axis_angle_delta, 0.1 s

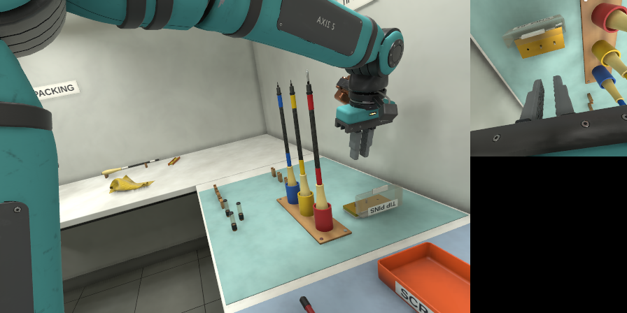R 747 215 883, 4 23 -97, -98 19 0, 16. Base. Camera 293 -201 1092, 31 91 -28, 91 -37 -20

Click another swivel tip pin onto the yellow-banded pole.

position: 0.9 -0.2 -6.1; rotation: 0.06 0.00 1.00 7.0
base: 0.0 0.0 0.0
